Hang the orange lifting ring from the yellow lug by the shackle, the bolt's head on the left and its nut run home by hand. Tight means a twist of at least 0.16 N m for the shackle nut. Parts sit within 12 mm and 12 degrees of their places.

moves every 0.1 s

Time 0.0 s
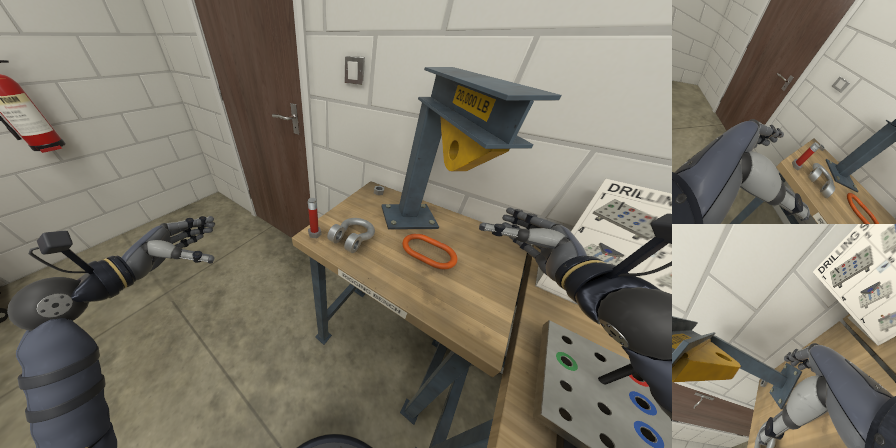C540 R579572337442515580581517556096t515488623i521606624m504606625r487607622l472604602e622607229 L431586340588528537537505407096t515512623i521394624m504394625r487393622l472396602e411634247

hold
R500498500 L500498500
R500492500e500493500 L500492500e500493500
R500485500e500485499 L500485500e501484499
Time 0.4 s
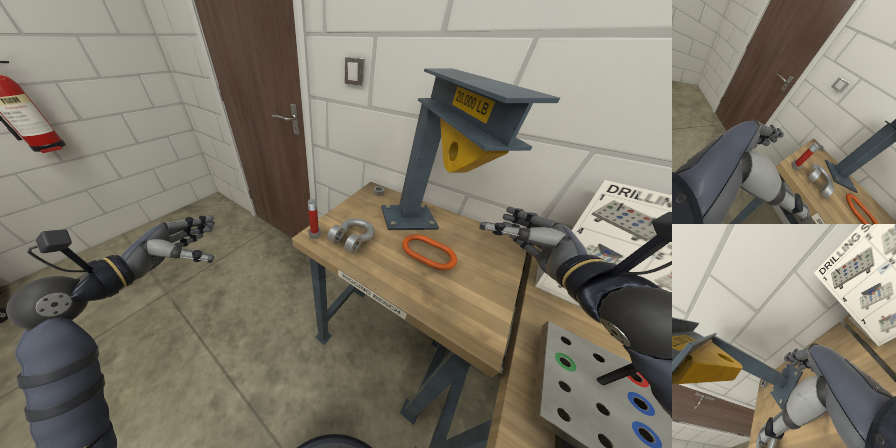C540 R579572337442515580581517556096t515488623i521606624m504606625r487607622l472604602e622608230 L431585340588528537537505407096t515512623i521394624m504394625r487393622l472396602e410635247

R500478500e500478500 L500478500e500479500
R500474499e502476502 L500474499e497477502
R500475500e502476503 L500474500e497477503
R500476500e501478502 L500476500e499478502
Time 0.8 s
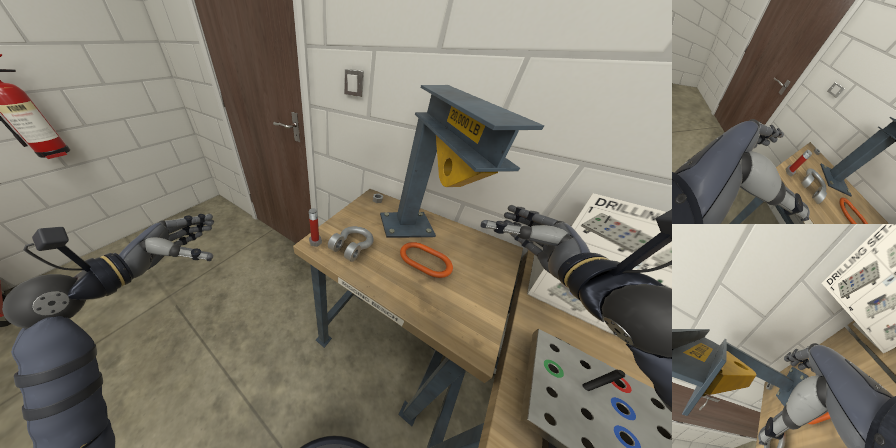C540 R580570337442515580581517556096t515488623i521606624m504606625r487607622l472604602e623608230 L431584340588528537537505407096t515512623i521394624m504394625r487393622l472396602e409635248

R500478500e500479500 L500479500e500479500
R500479500e500479499 L500480500e501479499
R500480500e500479499 L500480500e501479499
R500480500e499479499 L500479500e500479500
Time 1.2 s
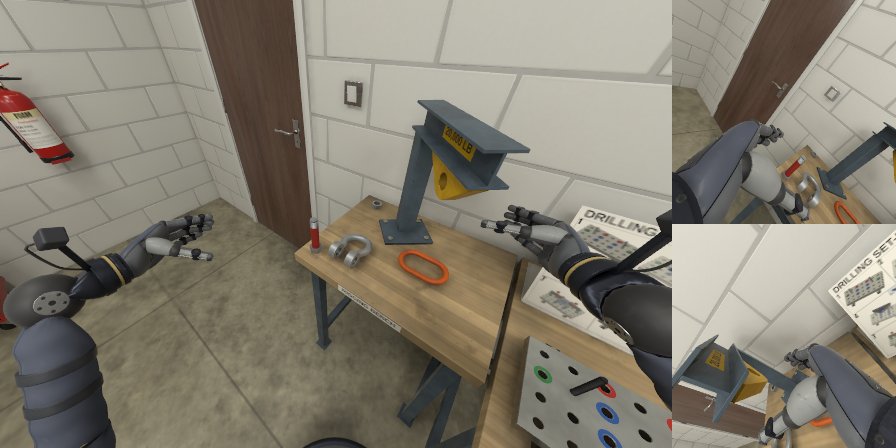C540 R580570338442515580581517556096t515488623i521606624m504606625r487607622l472604602e623608230 L431584340588528537537505407096t515512623i521394624m504394625r487393622l472396602e410635248

R500479500e499480500 L500479500e500479499
R500479500e499480500 L500479500e500479499
R500482500e499481498 L500483500e503480497
R500489500e498485496 L500489500e504485496
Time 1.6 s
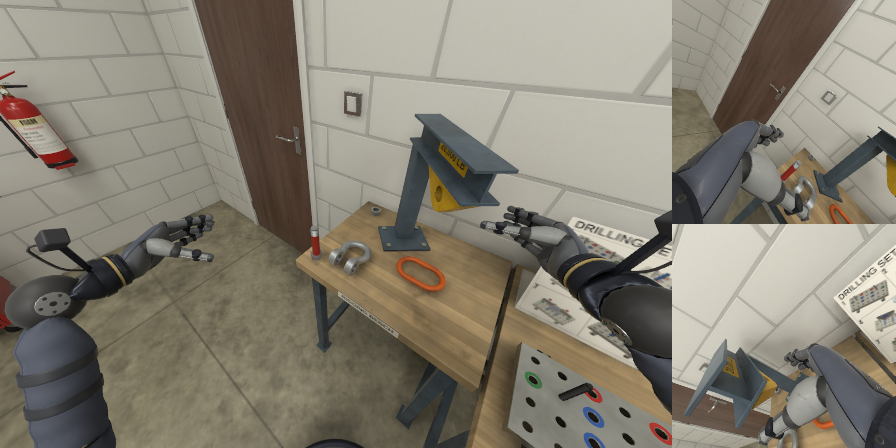C540 R580571338442515580581517556096t515488623i521606624m504606625r487607622l472604602e622608230 L431585340588528537537505407096t515512623i521394624m504394625r487393622l472396602e410635247

hold
L500499500
hold
hold
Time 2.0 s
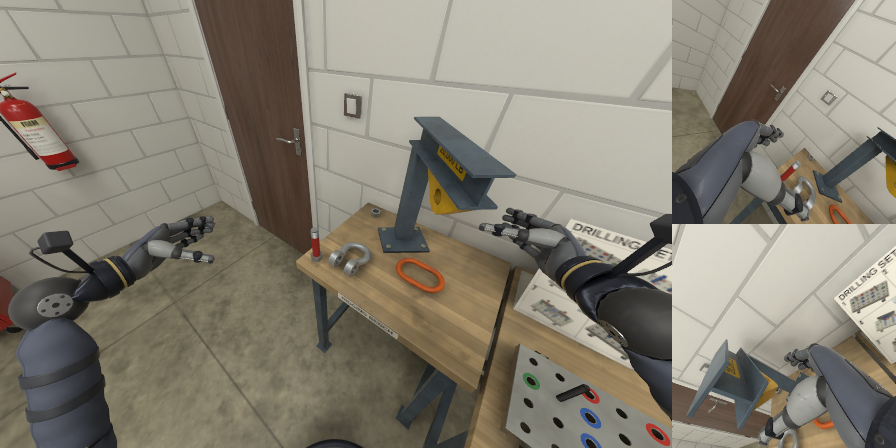C540 R580572338442515580581517556096t515488623i521606624m504606625r487607622l472604602e622607229 L431586340588528537537505407096t515512623i521394624m504394625r487393622l472396602e410634247

hold
R499508498508493489500 L507498510500500510500t500495501i500505501m500506500r500506500l500504502
R499518497516485478500 L514497520500500520500t500489501i500512501m500512500r500512500l500509505
R500524497519482474500 L518497525500500524500t500489501i500513501m500512500r500512500l500508504
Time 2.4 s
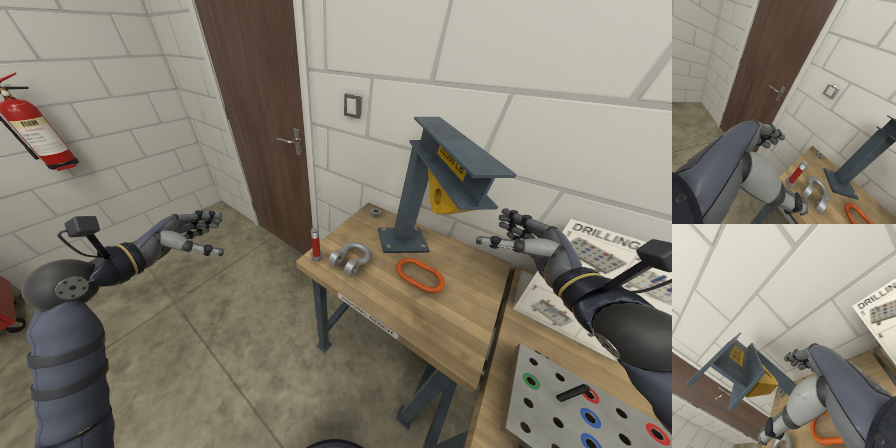C540 R579577337434516574574492567096t515488623i521606624m504606625r487607622l472604602e621607221 L435586346582544537536512407087t515504624i521403626m504402625r487402622l472401605e406631252

R500524496520483474500 L518498525500499524500t500487500i500512500m500512500r500512500l500506503
R499523496520483474500 L517501523502497523500t500488500i500510500m500511500r500511500l501508503
R497523496519483475500 L517504521504495521500t500490501i500504500m500503500r500506500
R492525493516486476500 L517509518507493518500t500497500i500502500m500502500l500501500
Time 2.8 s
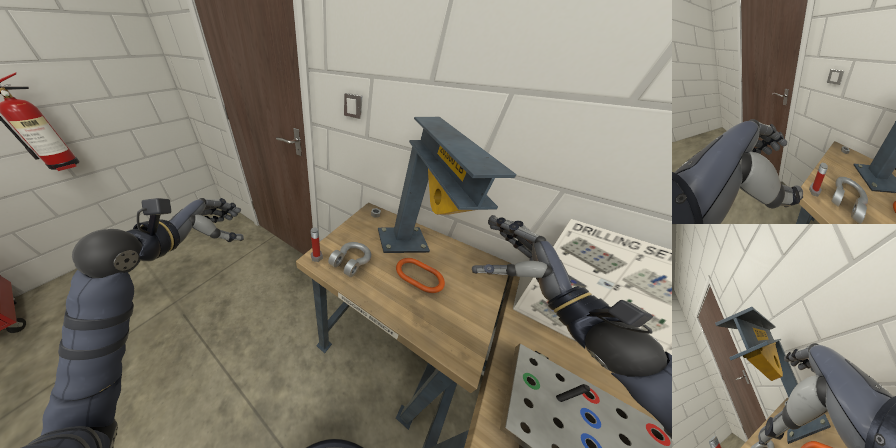C540 R578587335425525562544449574096t515488623i521606624m504606625r487607622l472604602e625598212 L442588355562566543534527410064t515491625i521414626m504412625r488413622l473410609e399625264

R485528488513491478500 L517513516510492516500t500493500i500503500m500502500r500502500l500504501
R473531482508498482500 L517517513513490515500t501480497i500511499m500507499
R462534477504505486500 L516521511515488513500t500498500i500502500m500501500l500504501
R454537473502510488500 L515523510516487512500t500506500m500501500
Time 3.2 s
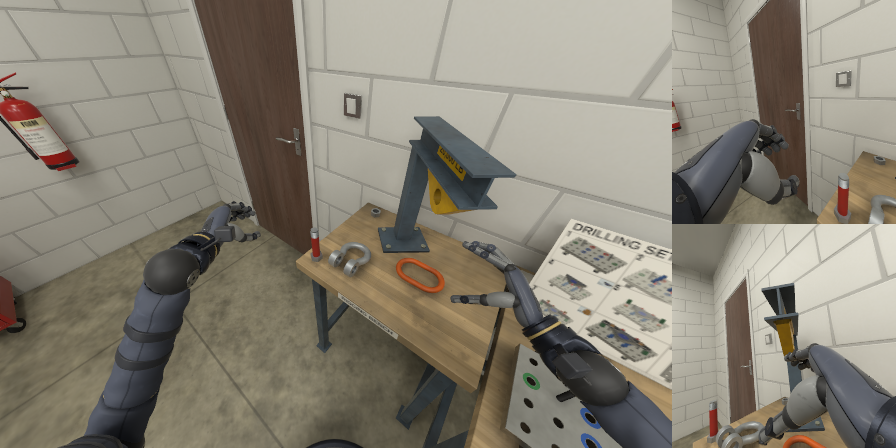C540 R565602327433537565529432568096t515488623i521606624m504606625r487607622l472604602e618606206 L448596362540566563539550423049t516481624i521419625m504416625r488415622l472413610e408631262

R451538471500512489500 L515524510517487512500
R450539471499513489500 L515524511517486512500i500498500
R453536473499512490500 L515523510516487511500e548514474
R470522484500508494500 L510515506510493507500e525506484
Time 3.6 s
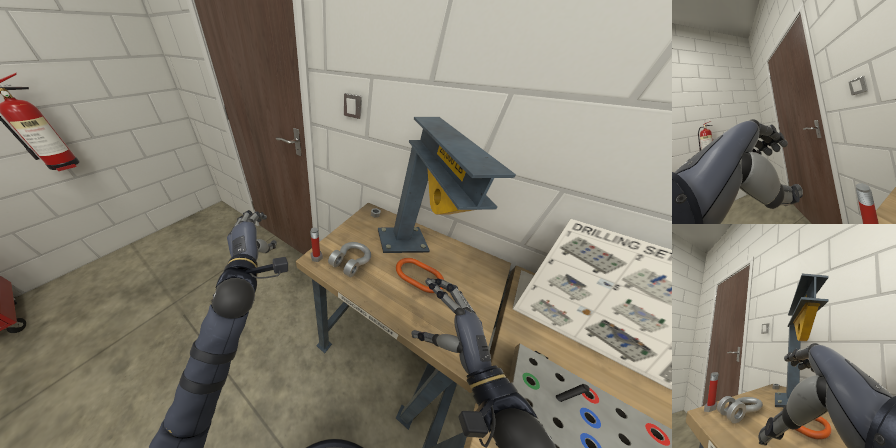C540 R546618316452545575531428563096t515488623i521606624m504606625r487607622l472604602e585623190 L454605367517554582541572444060t515491624i521416626m504416625r488415622l472413609e429640251

R488507495 L503505502504498503500e508502494
L500501501e501501499
R502501501 L501500501
hold
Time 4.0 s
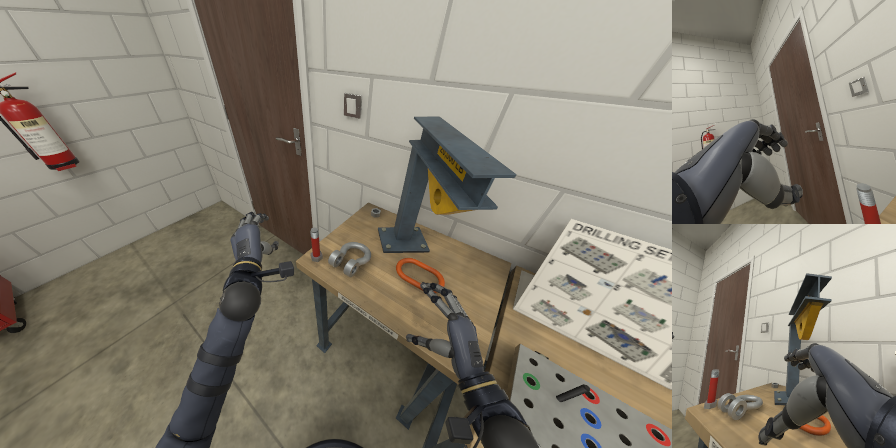C540 R545619315454546576531428562096t515488623i521606624m504606625r487607622l472604602e579624187 L454605367515553583540574446060t515491624i521416626m504416625r488415622l472413609e431640249

hold
hold
R500499500 L499500500
R500499500 L499499500
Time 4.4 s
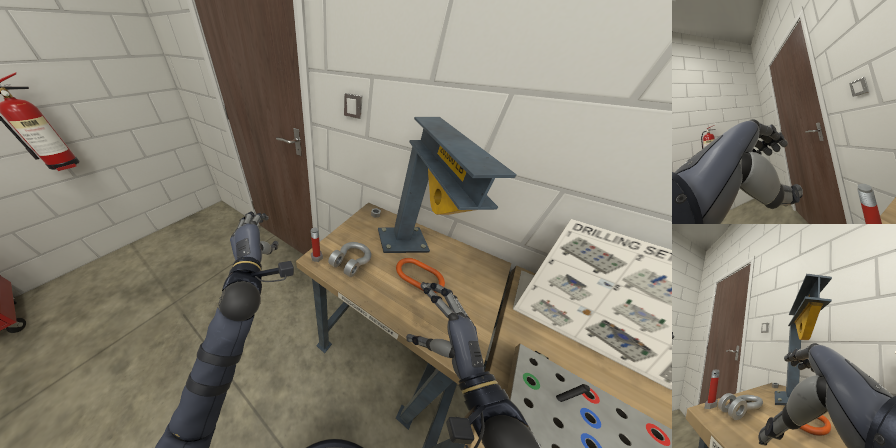C540 R545619315453546576531428562096t515488623i521606624m504606625r487607622l472604602e580624187 L454605367515553583540574446060t515491624i521416626m504416625r488415622l472413609e431640249

hold
hold
hold
B501500502
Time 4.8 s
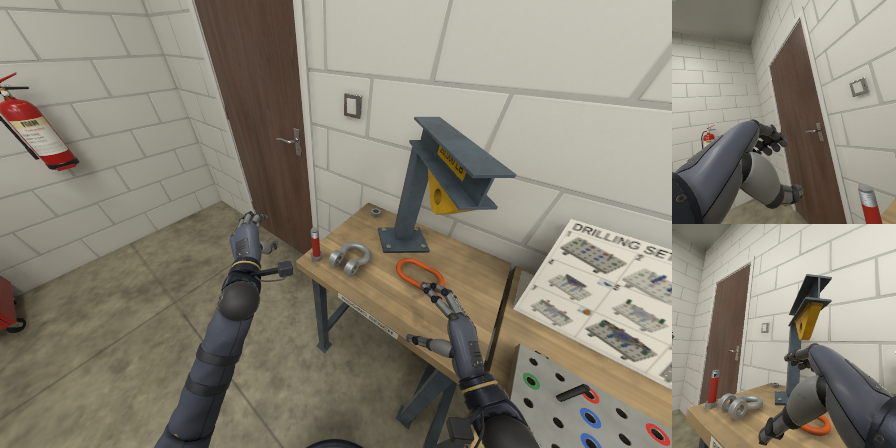C540 R545619315453546576531428562096t515488623i521606624m504606625r487607622l472604602e580624188 L454605367515553583540574446060t515491624i521416626m504416625r488415622l472413609e431640249

B505500510
B510500521
L499501501 B516500532
R499501502 L498502502 B521501542
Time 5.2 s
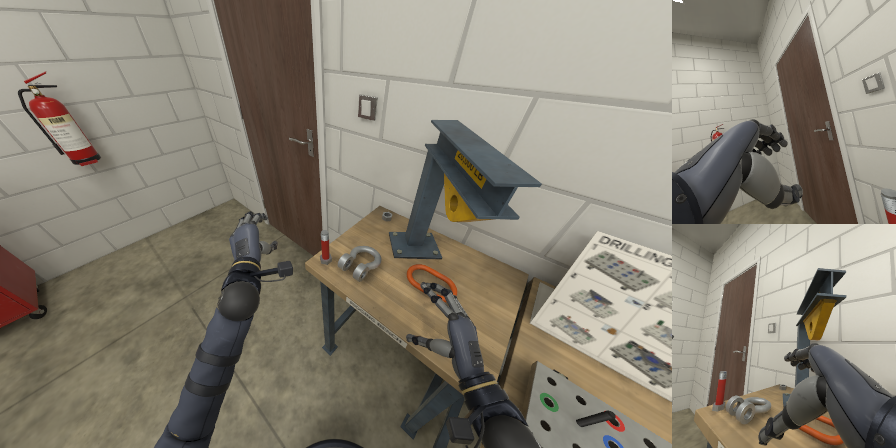C540 R545619315453546576531428562096t515488623i521606624m504606625r487607622l472604602e579624186 L453605367515553583540574446060t515491624i521416626m504416625r488415622l472413609e431640249

B525501552
B529502560
R499500501 L499500500 B533502566
R499500501 B536502572
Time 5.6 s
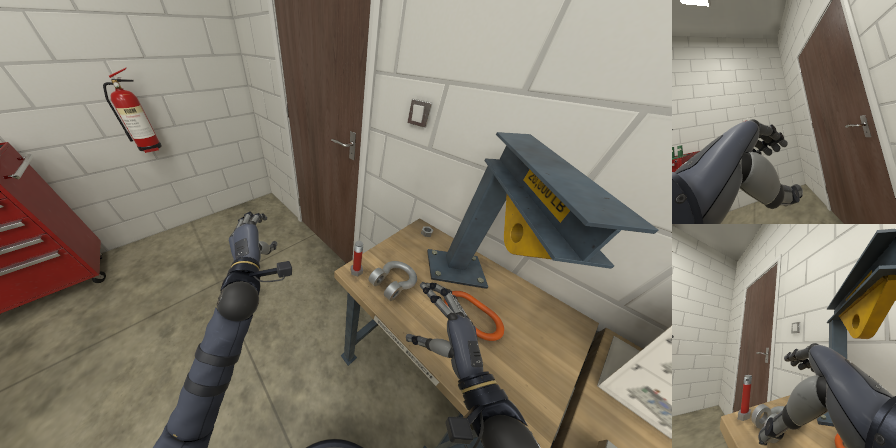C540 R544619316453546576531428562096t515488623i521606624m504606625r487607622l472604602e578624184 L453605367515553583540574446060t515491624i521416626m504416625r488415622l472413609e431640249

L499501501500499500500 B538503576
L499500500 B540503580
B541503580
B540503580
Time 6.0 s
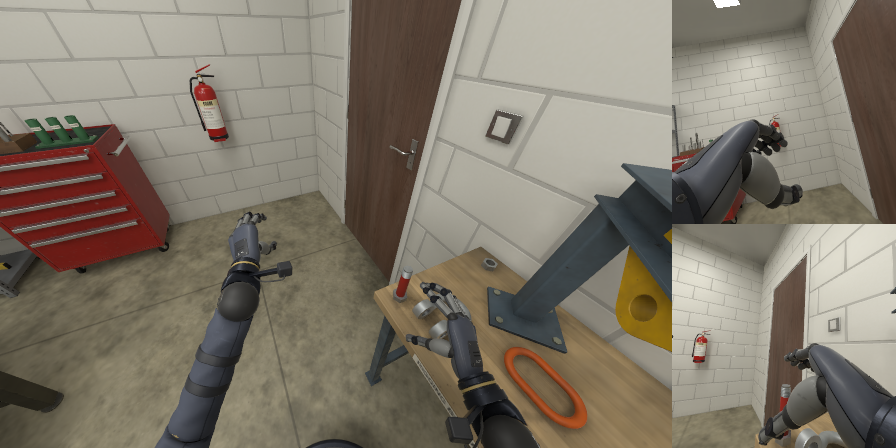C540 R544619315453546576531428562096t515488623i521606624m504606625r487607622l472604602e578624183 L453605367515553584541574446060t515491624i521416626m504416625r488415622l472413609e431640249

R499500500 B539503579
B538503575
B535503570
L500500500 B532502564
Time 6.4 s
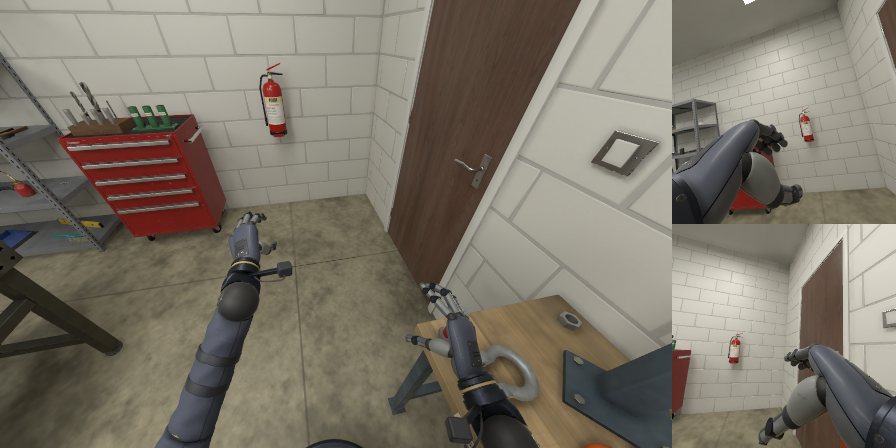C540 R544619315453546576531428562096t515488623i521606624m504606625r487607622l472604602e578624183 L453605367515553583541574446060t515491624i521416626m504416625r488415622l472413609e431640248

R500499499 B528502556
B524502548
B520501539
L501499499 B515501527
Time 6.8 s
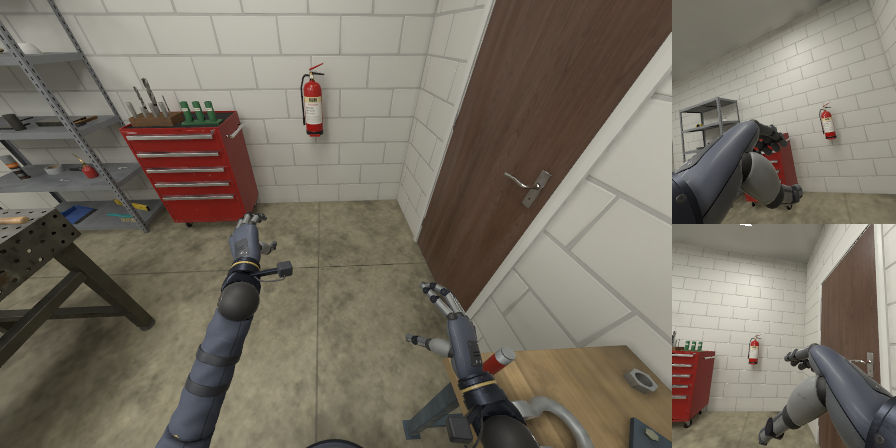C540 R545619315453546576531428562096t515488623i521606624m504606625r487607622l472604602e579624186 L453605367515553584541574446060t515491624i521416626m504416625r488415622l472413609e431640248

B509501518
R501500498
L501499498500501500500 B500501498
R501499498 B500501490
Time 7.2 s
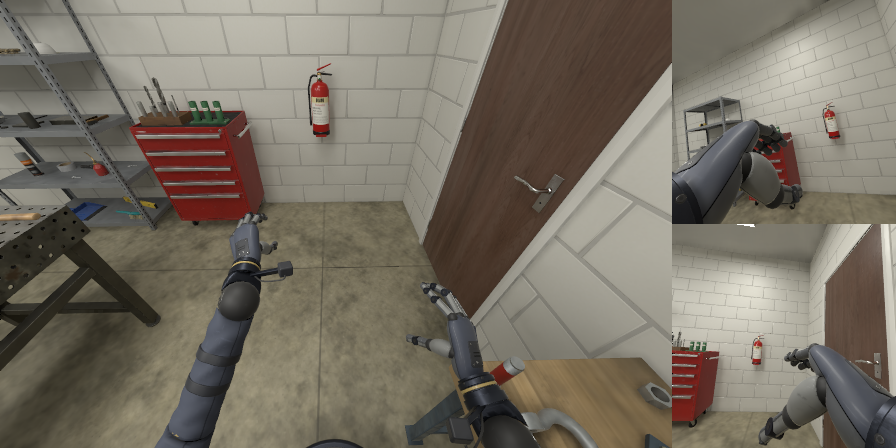C540 R545619315453546576531428562096t515488623i521606624m504606625r487607622l472604602e580624188 L454605367515553583540574446060t515491624i521416626m504416625r488415622l472413609e431640249

B500501482
B500501473
L501500501 B500501465
R501500499 B500501458
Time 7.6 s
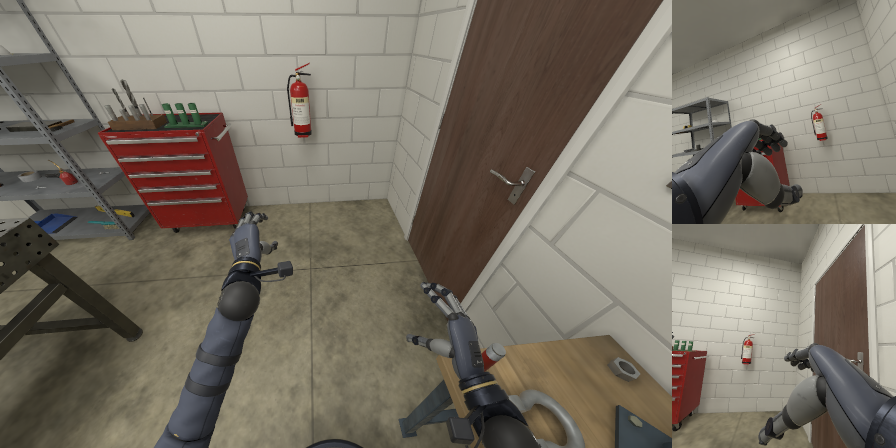C540 R545619315453546576531428562096t515488623i521606624m504606625r487607622l472604602e580624189 L454605367516553583540574446060t515491624i521416626m504416625r488415622l472413609e430640248

B500501451
L501500500 B500501444
B500501438
B500501433
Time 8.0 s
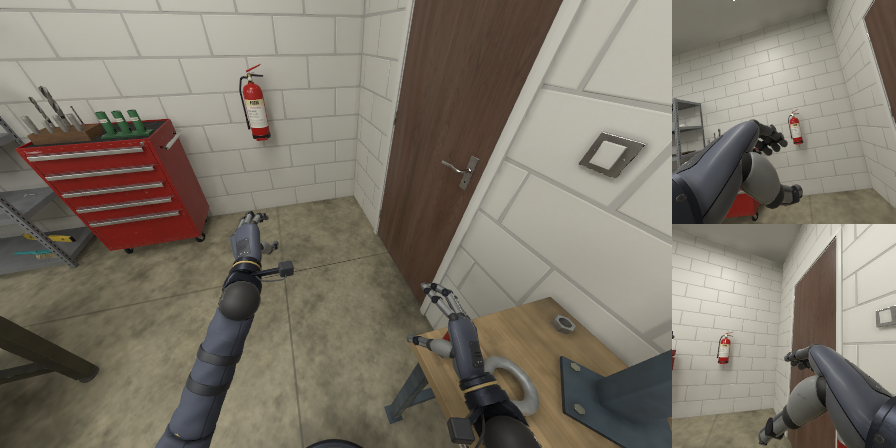C540 R545619315453546576531428562096t515488623i521606624m504606625r487607622l472604602e581624189 L454605367515553583540574446060t515491624i521416626m504416625r488415622l472413609e430640247

R500500499 B500501429
B501501425
L500500500 B501501421
B501501418
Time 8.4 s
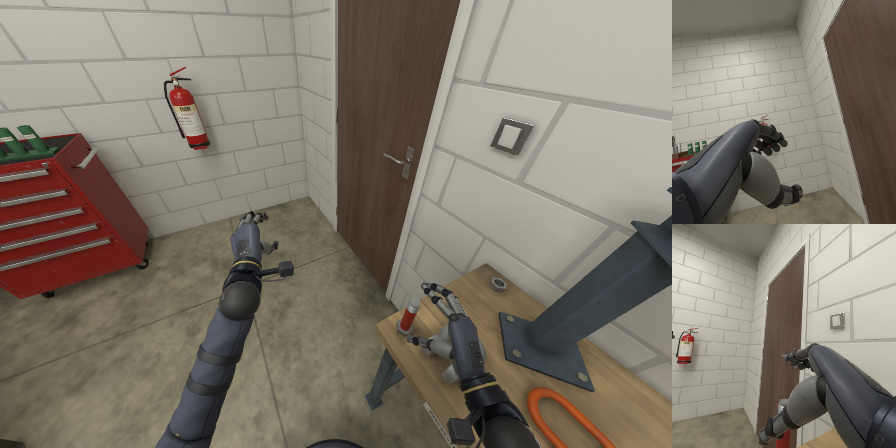C540 R545619315453546576531428562096t515488623i521606624m504606625r487607622l472604602e581624190 L454605367515553583540574446060t515491624i521416626m504416625r488415622l472413609e430640247

R501500500 L501500500 B500501416
B501501415
B501501415
B501501415
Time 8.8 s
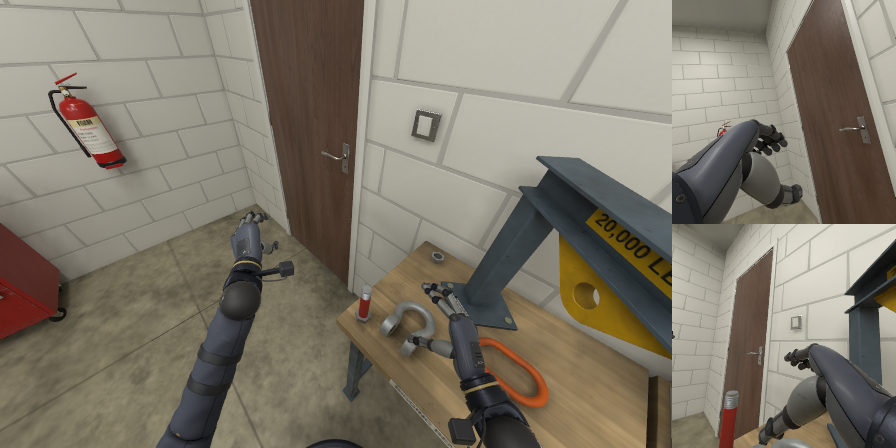C540 R545619315453546576531428562096t515488623i521606624m504606625r487607622l472604602e581624190 L454605367515553583540574446060t515491624i521416626m504416625r488415622l472413609e430640247

B501501416
B501501419
B501501421
B501501425
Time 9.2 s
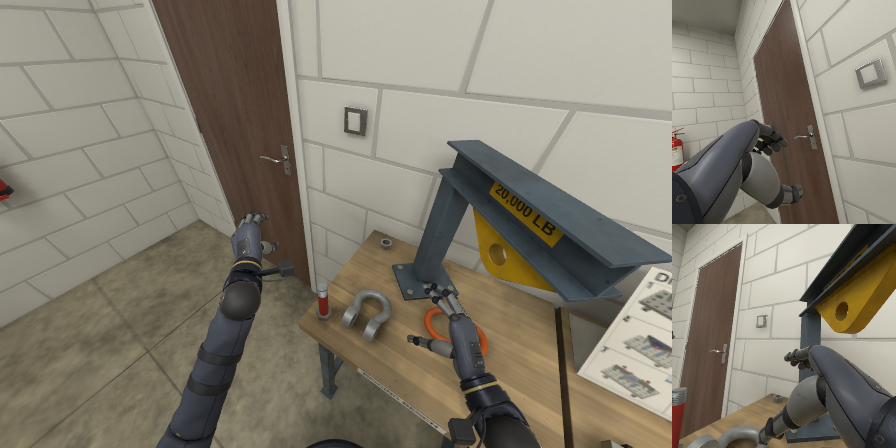C540 R545619315453546576531428562096t515488623i521606624m504606625r487607622l472604602e581624189 L454605367515553583540574446060t515491624i521416626m504416625r488415622l472413609e430640247

B501501429
L499500500 B501501433
B501501439
R499500500 B501501445
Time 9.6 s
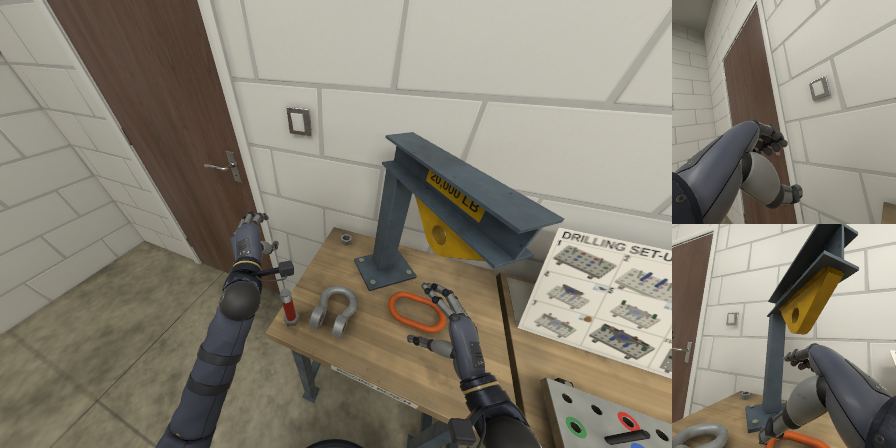C540 R545619315453546576531428562096t515488623i521606624m504606625r487607622l472604602e580624189 L454605367515553583540574446060t515491624i521416626m504416625r488415622l472413609e431640248

B501501452
L499500500 B501501458
B501501465
B501501473
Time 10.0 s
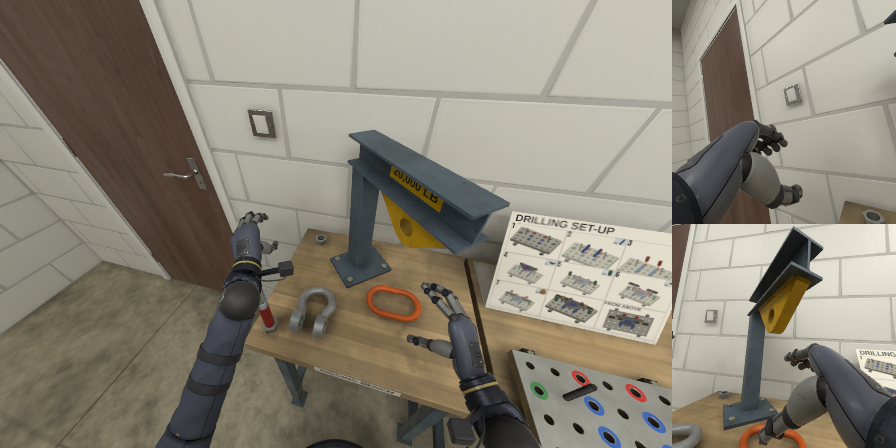C540 R545619315453546576531428562096t515488623i521606624m504606625r487607622l472604602e580624188 L454605367515553583540574446060t515491624i521416626m504416625r488415622l472413609e431640249

L499500500 B501501481
B501501489
R499500501 L499500499
L499500499
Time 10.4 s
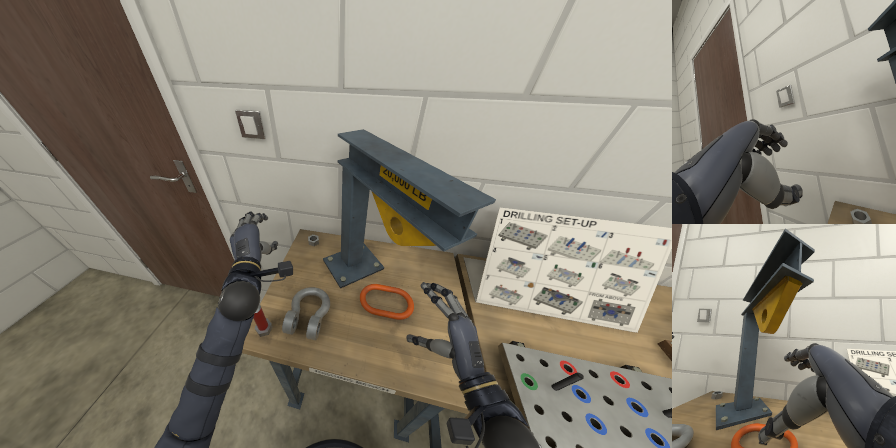C540 R545619315453546576531428562096t515488623i521606624m504606625r487607622l472604602e580624187 L454605367515553583540574446060t515491624i521416626m504416625r488415622l472413609e431640249

hold
hold
hold
L505511516502514508500 B500500500
L510523532503529516500
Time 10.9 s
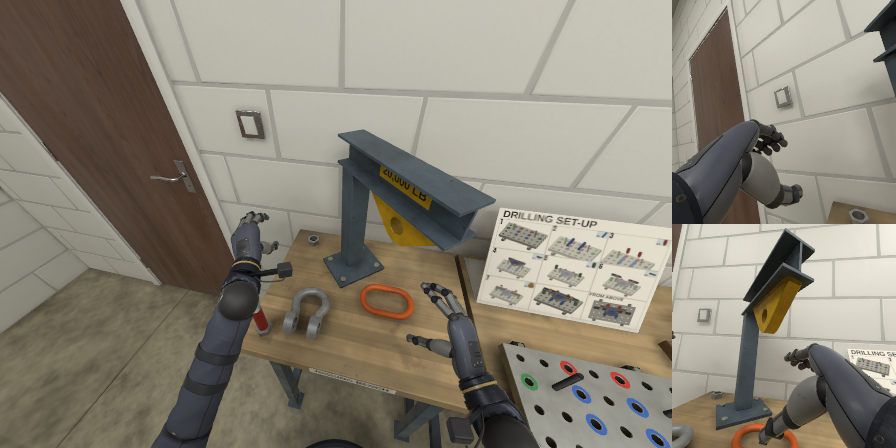C540 R545619315453545576531428562096t515488623i521606624m504606625r487607622l472604602e579624188 L455607369519553583533576444060t515491624i521416626m504416625r488415622l472413609e425639251

L509529539503535519500
L508529538503534519500
L509526534503531519500
L509523530502527519500
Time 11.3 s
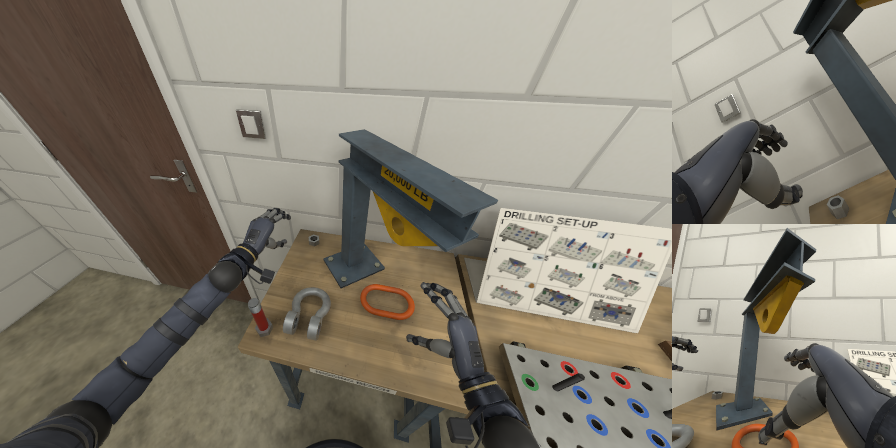C540 R545619315454546576531428562096t515488623i521606624m504606625r487607622l472604602e580624187 L461619384541558570482581444060t515491624i521416626m504416625r488415622l472413609e394618270

L510522529502523521500
L511525528502520524500e494448554
L513528527503518529500e508454552
L517530525503516534500e518455551
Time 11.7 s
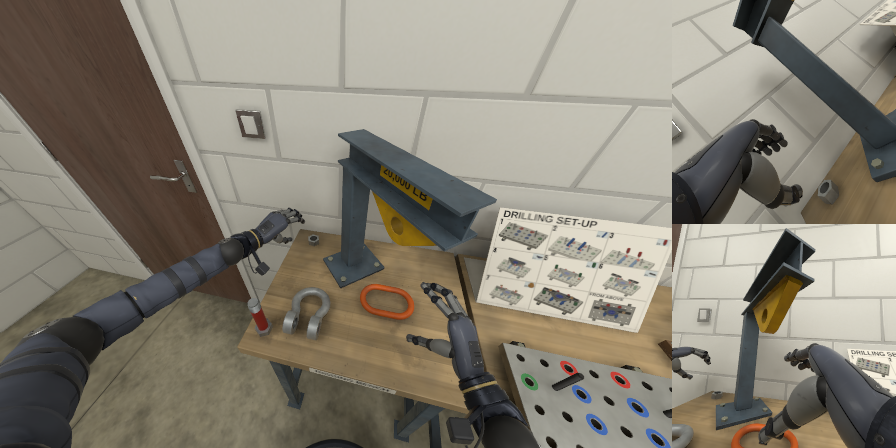C540 R545619315454546576531428562096t515488623i521606624m504606625r487607622l472604602e580624187 L466630396538570560440569459060t515491624i521416626m504416625r488415622l472413609e391597293

L520530525504515537500e528455551
L521532524505514537500e538457549
L521532524505513537500e548461544
L521532524505513538500e560467540
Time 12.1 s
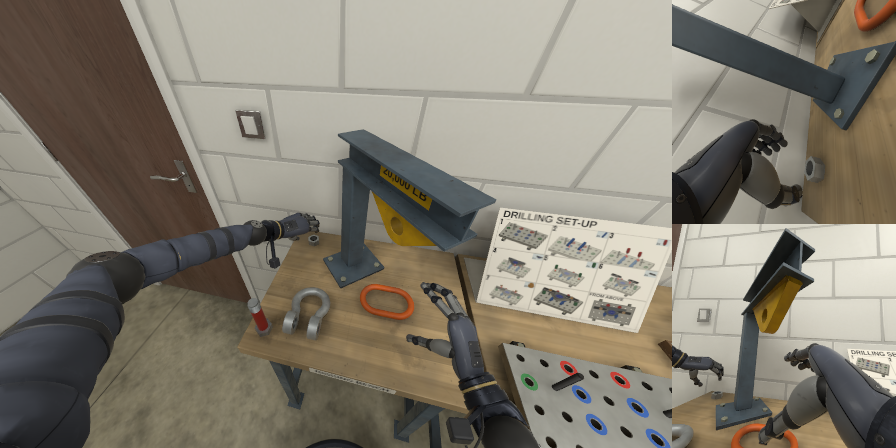C540 R545619315454546576531428562096t515488623i521606624m504606625r487607622l472604602e579624187 L474644406510579561407529479060t515491624i521416626m504416625r488415622l472413609e406580313

L517527521505511532500e559477530
L509513512503506518500e535487514
L502503502501501506500e511496505
hold
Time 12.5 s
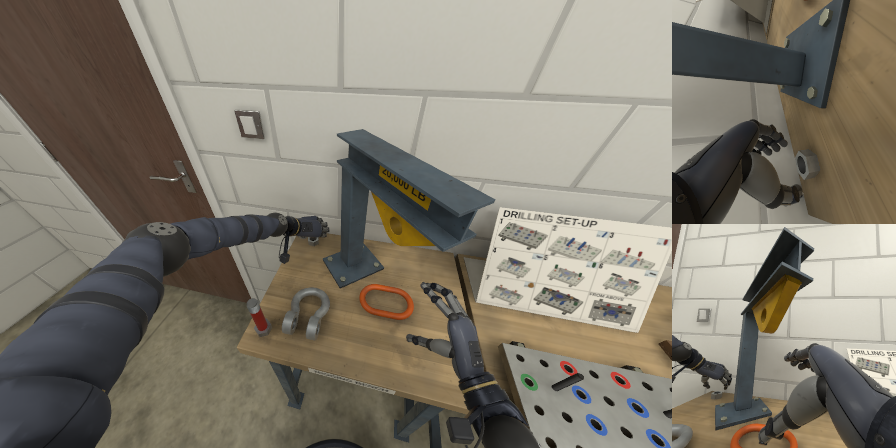C540 R545619315453546576531428562096t515488623i521606624m504606625r487607622l472604602e579624187 L477651412493576564401500489060t515491624i521416625m504416625r488415622l472413609e421574321

hold
hold
hold
hold
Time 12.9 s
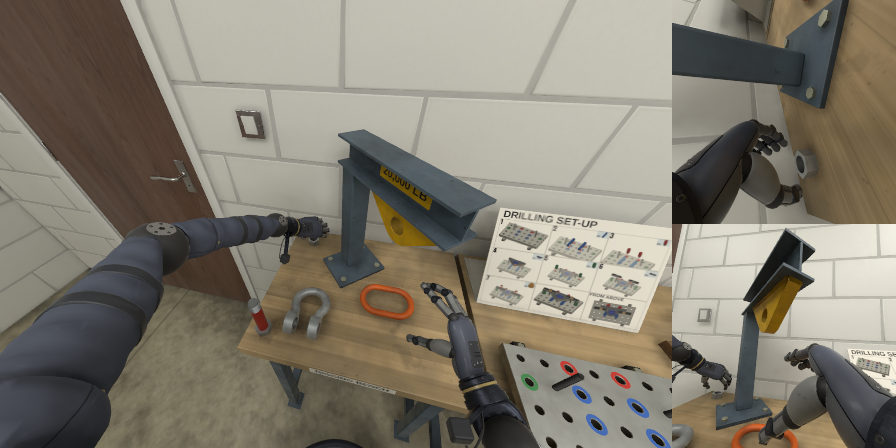C540 R545619315453546576531428562096t515488623i521606624m504606625r487607622l472604602e579624187 L477651412493576564401500489060t515491624i521416625m504416625r488415622l472413609e422574321

L501501499
L502501500
L502501500
L502500500
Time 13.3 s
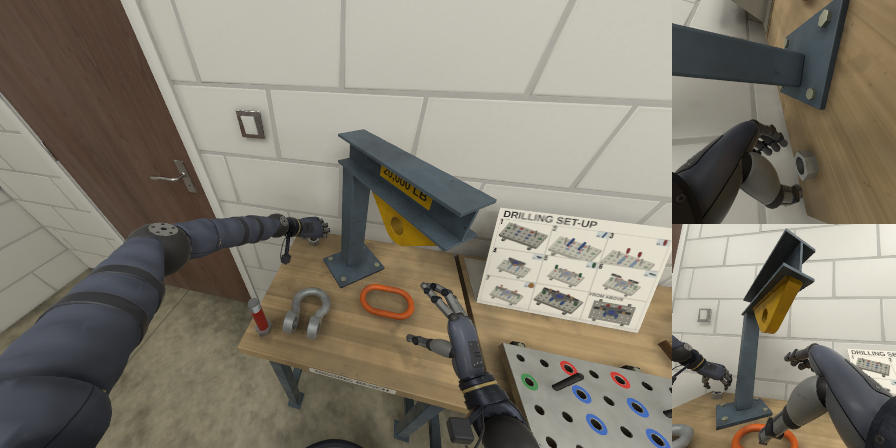C540 R545619315453546576531428562096t515488623i521606624m504606625r487607622l472604602e580624187 L478651412493576564401500489060t515491624i521416626m504416625r488415622l472413609e423575321

hold
hold
L499507502t500495500i500505500m500505500r500505500l500504500
L500514505501500500500
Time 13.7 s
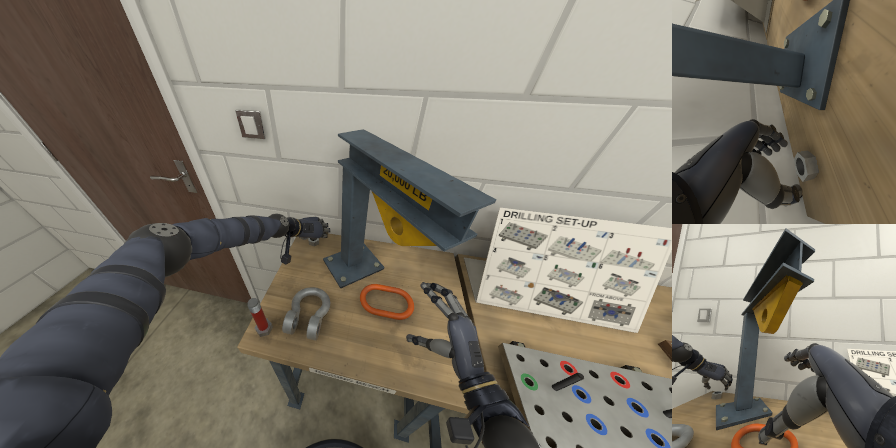C540 R545619315453546576531428562096t515488623i521606624m504606625r487607622l472604602e580624188 L478652413493576564401500489059t515490624i521417626m504416625r488416622l472414609e423576321

L500518506501499500500t500495500i500505500m500505500r500505500l500504500
L499515506t500496500i500505500m500505500r500505500l500504500
L500512504t500496500i500505500m500505500r500505500l500504500
L500509502501500500500t500496500i500505500m500505500r500505500l500504500
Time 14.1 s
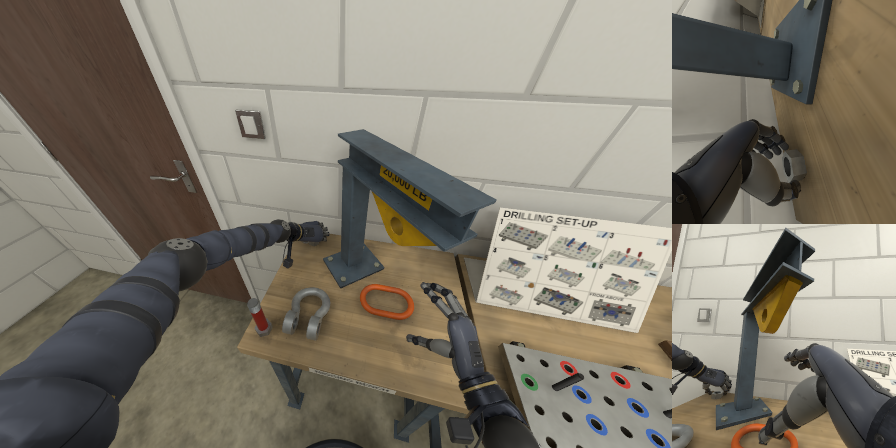C540 R545619315453546576531428562096t515488623i521606624m504606625r487607622l472604602e580624187 L478659415492576565401500488046t515484624i521424626m504423625r488423622l472420609e428584320

L500505501t500496500i500506500m500505500r500505500l500504500
Lt500496500i500505500m500505500r500505500l500504500
Lt500501500i500506500m500505500r500505500l500504500
Lt499500500i500501500m499500500r500506500l500505500
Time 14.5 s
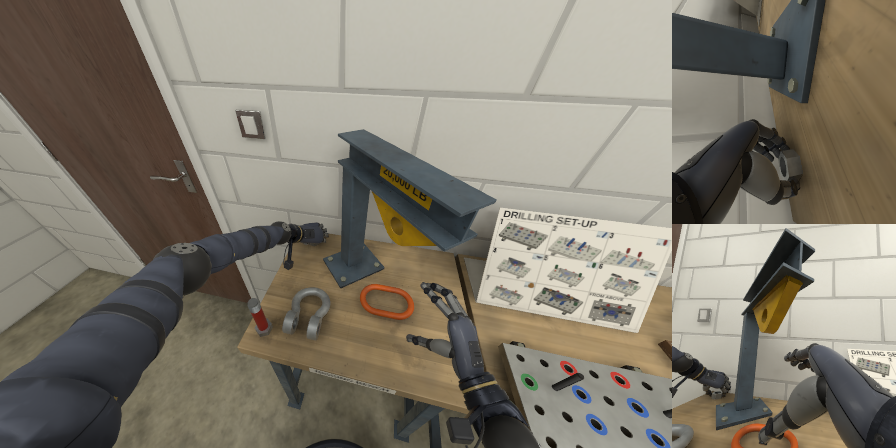C540 R545619315453546576531428562096t515488623i521606624m504606625r487607622l472604602e580624187 L478660415492575565401500488039t515482625i521429626m504428625r488429622l472425609e428586319

Lt501484497i500508498m500503499r500505500l500507500
Lt503467491i500514496m500506498
Lt504458484i499521493m501511496
Lt504461485
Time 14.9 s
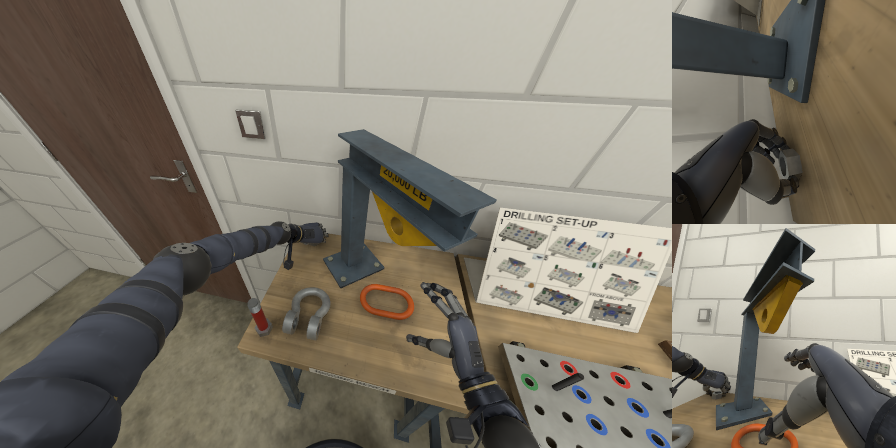C540 R545619315453546576531428562096t515488623i521606624m504606625r487607622l472604602e580624187 L478660415492575565401500488035t516478624i521429626m504428625r488434622l472432609e428585319

L500499500t503461485i499525492m501514495r500502500l500502500
L500498500t503463486
L500492500
L499485499
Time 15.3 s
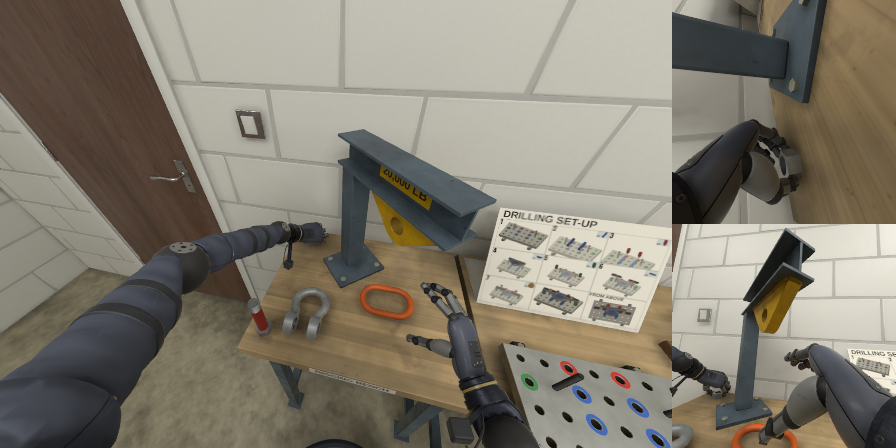C540 R545619315453546576531428562096t515488623i521606624m504606625r487607622l472604602e580624187 L478659415492575565401500488035t516478624i522428626m505428625r488435622l472433610e428584320

L497477495500501500500
L494472487499504500500
L488470474499508500500
L482472461499511500500
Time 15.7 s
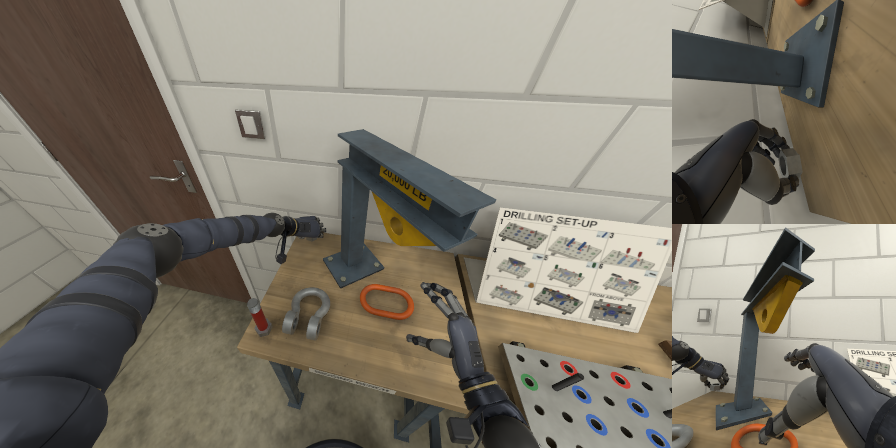C540 R545619315453546576531428562096t515488623i521606624m504606625r487607622l472604602e579624187 L475648409496576565400500494035t516478624i522428626m505428625r488435622l472434610e416572319

L476479450499512500500
L473488444499513500500
L473503442500513500500
L475515445500513500500
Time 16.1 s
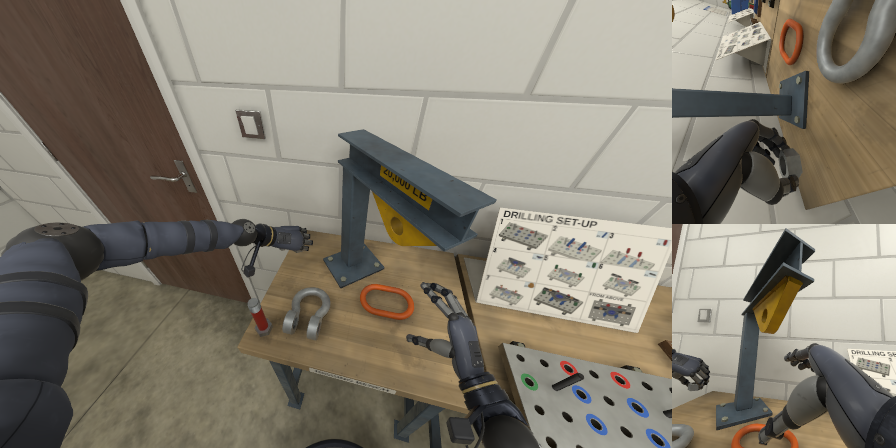C540 R545619315453546576531428562096t515488623i521606624m504606625r487607622l472604602e580624188 L465643387507576565401500511035t516478624i522428626m505428625r488435622l472434610e394566308

L479525454500511500500
L484529465501508500500
L490528478500505500500
L495523489500503500500
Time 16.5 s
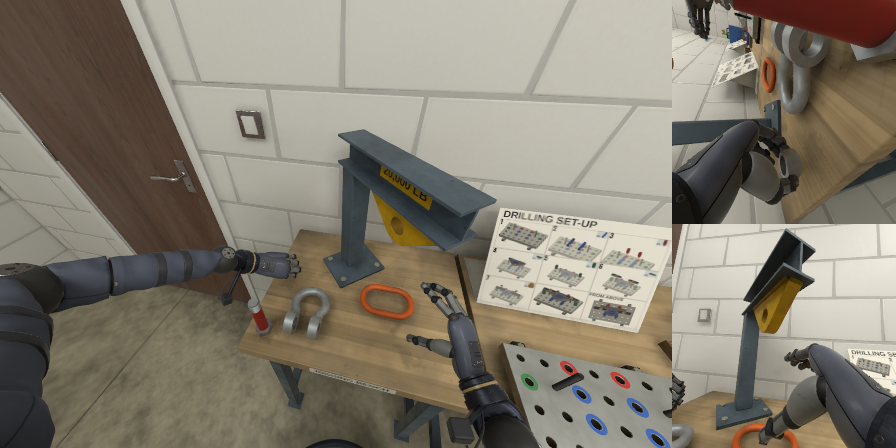C540 R545619315453546576530428562096t515488623i521606624m504606625r487607622l472604602e580624188 L458654372515575564403500523035t516478624i522428626m505428625r488435622l472434610e384575298

L499517497
L500513499
L500506500
Lt504462485m500515495
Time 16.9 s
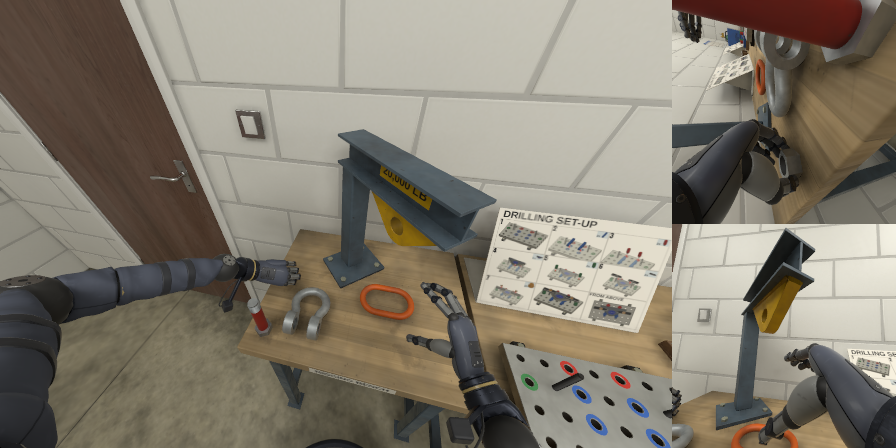C540 R545619315453546576531428562096t515488623i521606624m504606625r487607622l472604602e580624187 L458660371516575564403500525035t516478624i522428626m505428625r488435622l472434610e385580297

L500500499
hold
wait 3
L499499500
hold
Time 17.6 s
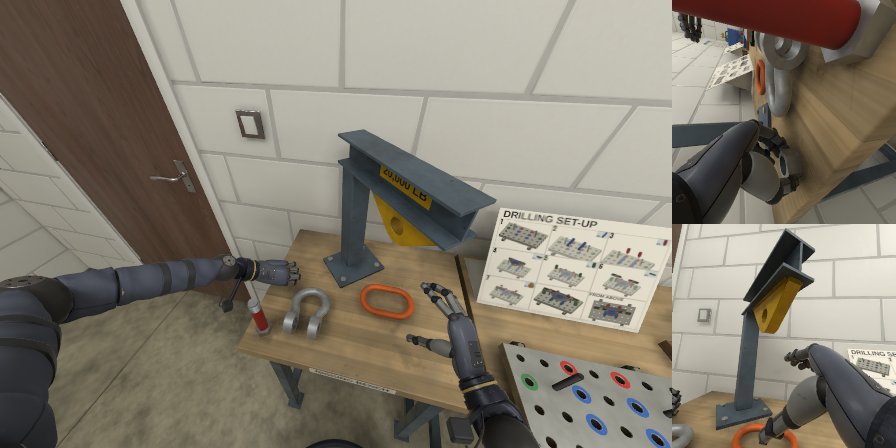C540 R545619315453546576531428562096t515488623i521606624m504606625r487607622l472604602e580624187 L458660371516575564403500525035t516478624i522428626m504428625r488435622l472434610e385580297

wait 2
Rm500499500
Ri498500500m500485500r500492501l500499501
Ri496500500m500453485r500462496l502480507
Ri495500500m501444465r502437471l505448499
